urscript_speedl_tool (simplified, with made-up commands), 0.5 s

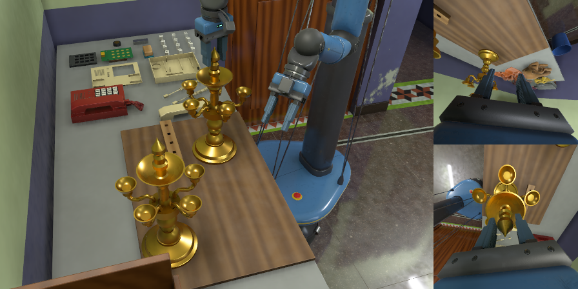R -5 596 1041, 0 100 1, -80 1 -60, 41. L 158 686 863, -38 75 -54, 82 0 -57, 48. Base. Camera 955, 0 66 75, 100 0 0

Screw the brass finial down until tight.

right: speedl(in_tool([0.001, -0.001, -0.001, -0.01, 0.00, -2.21]), a=5)
right: rq_move(143)
left: speedl(in_tool([0.000, 0.000, 0.000, 0.00, 0.00, 0.00]), a=5)
left: rq_move(126)
set_base([0.000, 0.000, 0.000])
